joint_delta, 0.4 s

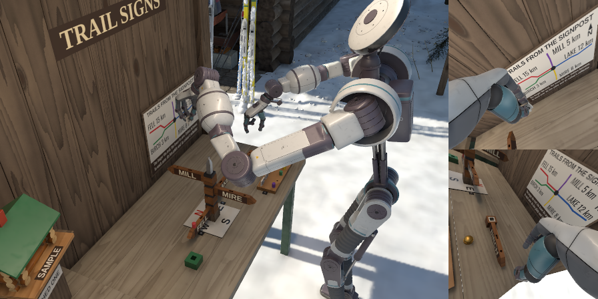R joints 58 64 -67 106 68 -42 0, 630 -280 157, 0 1 -100, 77 64 1, 34, tips 21 21 153, 21 95 155, 9 55 93. L joints 70 30 -44 98 37 -94 42, 789 130 416, 0 0 -100, -100 -1 0, 0, tips 21 -46 153, 29 -66 155, 6 -68 154. Torso joints 552. Base. Camera -112 1559 1347, 38 -74 -56, -90 -43 -3

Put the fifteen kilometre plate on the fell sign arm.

R500500500500500499500499t499500500i500500500m500500500 L440605542560545537472499t503474489i499519492m500508496 B500500500
